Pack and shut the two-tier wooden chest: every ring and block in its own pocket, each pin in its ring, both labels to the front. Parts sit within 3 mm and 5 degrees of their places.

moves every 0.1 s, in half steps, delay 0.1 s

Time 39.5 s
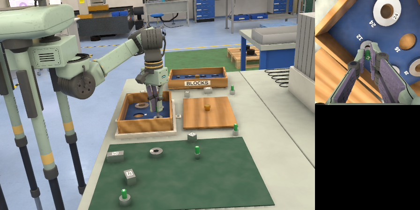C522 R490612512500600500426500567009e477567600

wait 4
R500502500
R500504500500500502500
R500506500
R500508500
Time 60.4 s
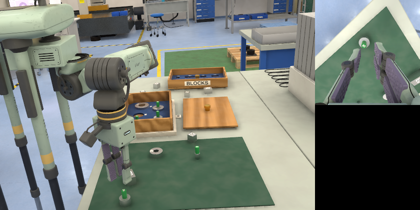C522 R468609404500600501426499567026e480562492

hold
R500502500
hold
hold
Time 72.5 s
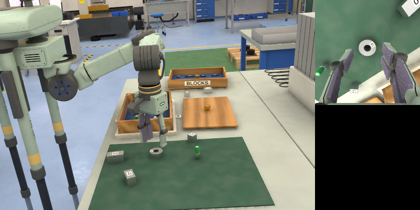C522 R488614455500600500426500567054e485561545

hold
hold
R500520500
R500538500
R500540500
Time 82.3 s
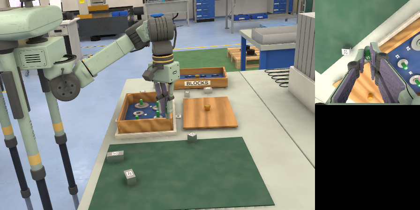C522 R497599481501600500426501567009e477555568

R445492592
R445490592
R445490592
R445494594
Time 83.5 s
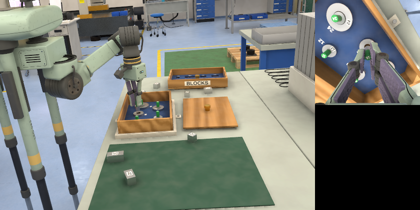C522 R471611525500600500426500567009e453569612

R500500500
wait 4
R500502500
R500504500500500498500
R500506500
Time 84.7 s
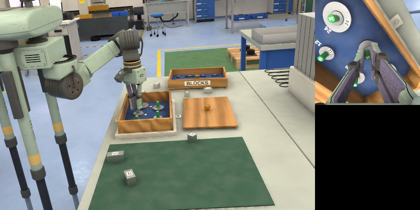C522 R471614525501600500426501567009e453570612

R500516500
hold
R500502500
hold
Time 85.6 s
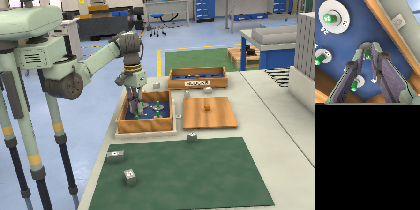C522 R471617525501600500426501567017e453572613

hold
hold
R505470505
R514444518500496500520
R531442545500492500500e457466519
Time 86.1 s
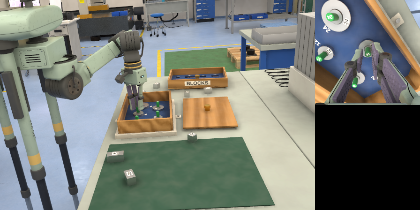C522 R472613526501600500426501567017e452571613

R550458569500488500500e436464529
R561476584500484500500e443488530
R564490587500484500500e454506527
R567496591500484500500e451488520
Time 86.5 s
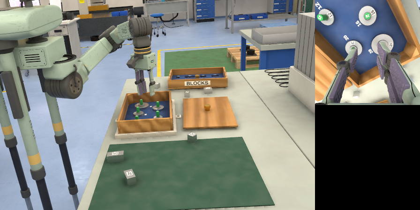C522 R483605541501600500420501560037e442566618

R567496591502484500500e458482514
R567496591502484500500e475496509
R569498592502482500500
R569498592502482500500
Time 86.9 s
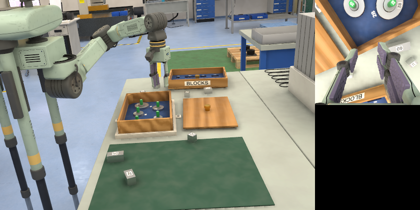C522 R497604560500600499413500550037e434565621

R567496593502484498500
R567496591502484498500
R569496588502484500500
R569498588502484500500
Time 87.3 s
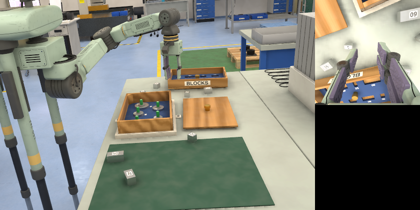C522 R511603580500600499408500538037e434567622

R569498590502482500500
R567496591502482498500
R567496589502484498500
R569496590502484500500
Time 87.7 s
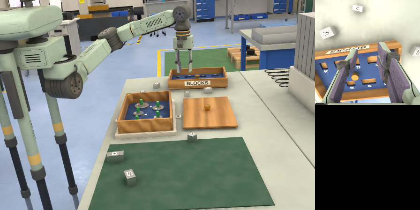C522 R526602600500600499404500527037e440567619

R568500586502484500500
R563512579502486498500
R554524567502488498500
R535534542502492500500
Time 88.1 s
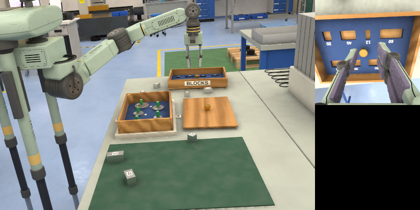C522 R539603617500600499401500516037e451567612

R515536515504496499500
R505522503
R502508500
hold
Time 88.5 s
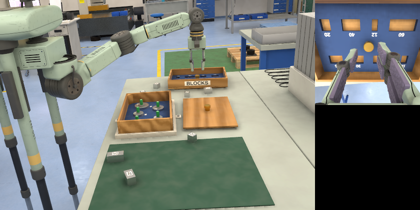C522 R542609621500600500401500513037e455570610

hold
R498526498
R495550497
R498554498
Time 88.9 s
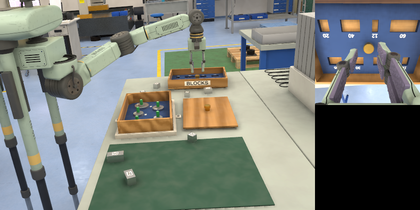C522 R541612621500600500401500513037e455571611

R500540500500500500462
R500522500
R500510500
hold
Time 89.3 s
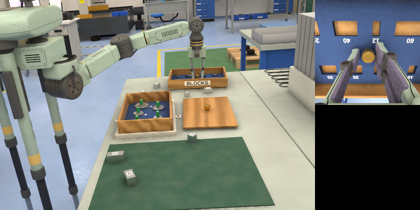C522 R541620621500600500401500513026e453576614

hold
hold
hold
R497472496498502500500
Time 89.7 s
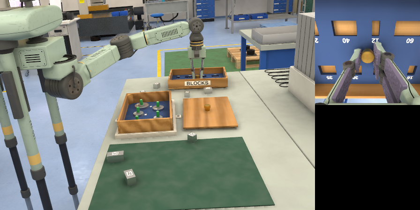C522 R541620621500600500401500513022e453576614

R494442491498504500500
R485420474500510498500
R473418458502518498500
R465440446502524500500
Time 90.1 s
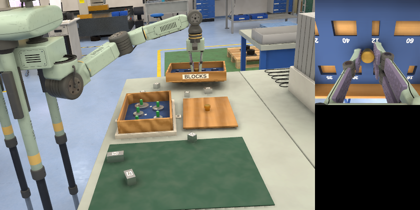C522 R539609617500600500402500519022e452571613

R457460435500528502500
R453480430498530500500
R453486428498532500500
R455488429498532500500
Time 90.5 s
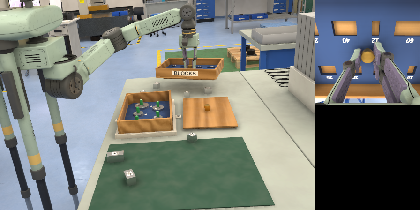C522 R530602603501600500408501539022e445567616

R455488427498532500500
R453490428500532500500e479490508
R453490428500532502500e476474503
R455490429500530502500e482474500
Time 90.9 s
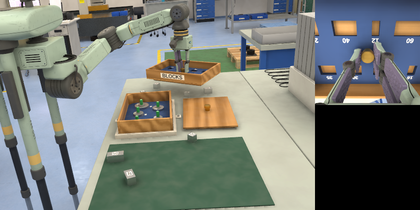C522 R520601588501600501420500560022e440566619

R455488427498530500500e487482498
R455488427498530500500e492490500
R455488429498532500500
R455490429500532500500
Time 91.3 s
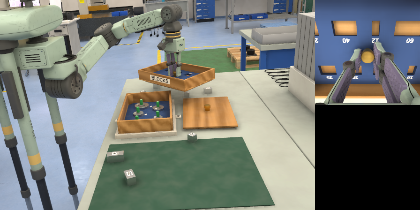C522 R511599573501600500435500576022e436562619

R455490427500532500500
R455488425500532500500
R455488427498530502500
R455488429498530500500
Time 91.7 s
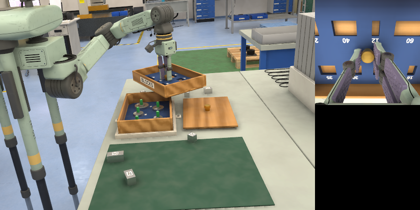C522 R501598558501600500455500589022e438561618

R453488428500532500500
R453488430500532500500
R455488429500530500500e525488481
R458490431498530500500e526486477
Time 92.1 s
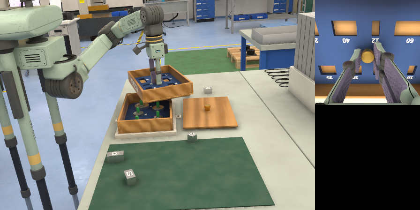C522 R491596543501600500477500597022e442560615

R455492429498532500500e531486471
R456504433500530502500
R462516440500526500500
R478526463500514500500
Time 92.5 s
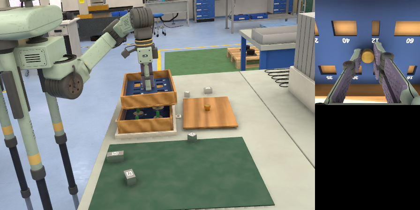C522 R482597528501600501499499600022e449558610

R491528485498504500500
R498516498
hold
hold
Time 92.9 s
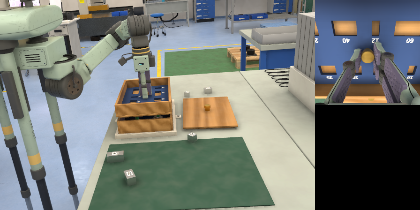C522 R480602525501600499503500600022e452560609

hold
R500496500
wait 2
R500500500
R502506500
R502514500
R500516500
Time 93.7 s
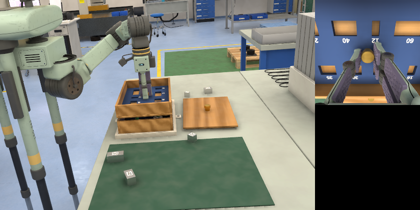C522 R480603525501600500503500600022e452561609

R498508500
R500500500
R502498500500500500500
R500496500
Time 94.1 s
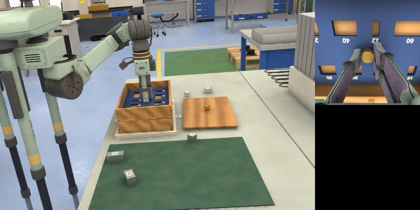C522 R480606525500600500503500600022e452562609

R500500500500500500510
R500500500500500500508
hold
hold
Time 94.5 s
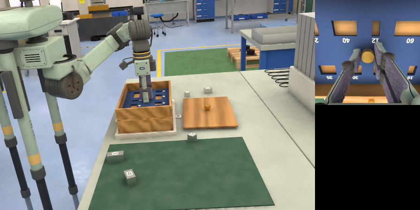C522 R480606525500600500504500600028e452562609

hold
hold
R499472504500498500500
R500444510500492500540
R498432531500476500540e463462507
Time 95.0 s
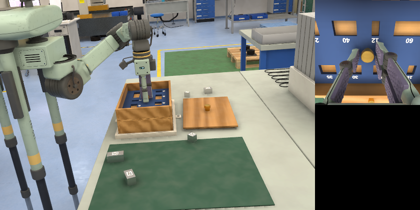C522 R480604525500600500503500600030e452561609

R498434549500458500540
R496452562500448500540
R497470566500444500500
R497488568500444502500
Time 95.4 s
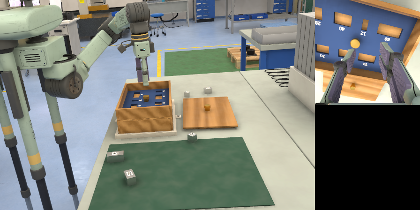C522 R480591534501600500476501597050e441554613

R499494567500444502500
R498498570500442500500
R497498568500444500500e450514524
R497500568502444502500e456518523
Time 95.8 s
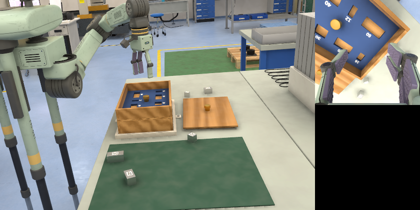C522 R479589549500600499439501579074e427553619

R499504566502446502500
R497516568502442500500
R495532566500444500500
R497558556500454500500
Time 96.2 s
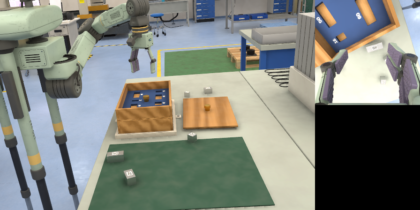C522 R479590563500600500412500547074e416556623

R500582541500466500500
R498588523500482500500e478530514
R500584508
R500564502502498500500
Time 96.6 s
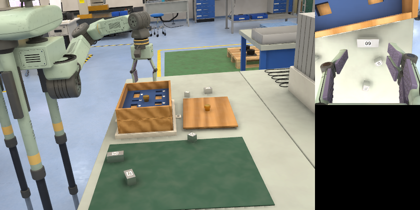C522 R478606572500600499403500522074e408562627

R500542500
R500518498
hold
R500500500
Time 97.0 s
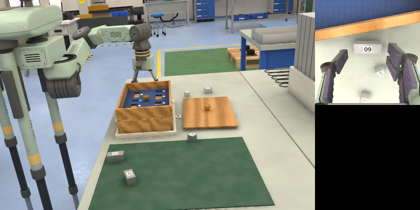C522 R478616572500600500402500521074e408565628

hold
R500502500
R500518500500502500500
R500536500
R500538500
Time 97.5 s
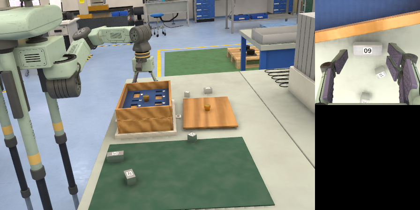C522 R478618572500600500402500522074e408566628

R500528500500500500477
R500516500
hold
hold
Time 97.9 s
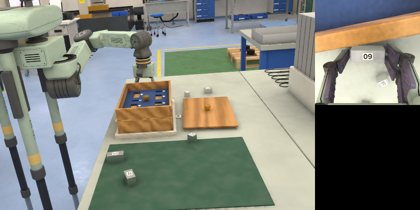C522 R478624572500600500403500522065e408569629

R500500500
hold
hold
hold
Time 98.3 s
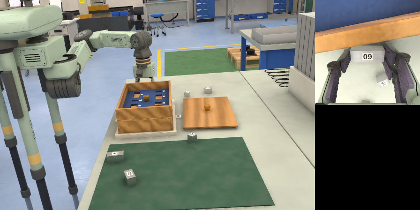C522 R478624572500600500403500522059e408569629

hold
R500470500
R500438500
R500412500
R500396498500504500500
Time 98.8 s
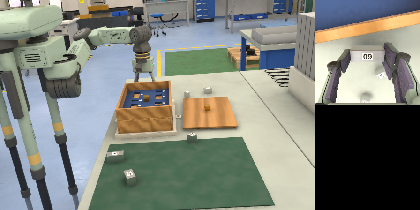C522 R478615572500600500403500522059e408567629

R495394487500518500500
R493406475500536500500e517468484
R491432465500548500500
R488456462500554500500
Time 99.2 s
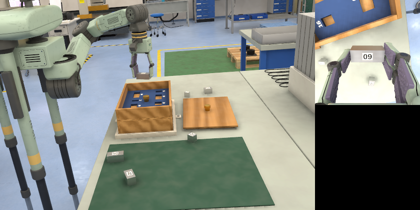C522 R477595569500600500408500539059e410559625

R488472458500560500500
R488482460500560500500
R488488460500558500500e536508497
R488492460500558498500e515486491
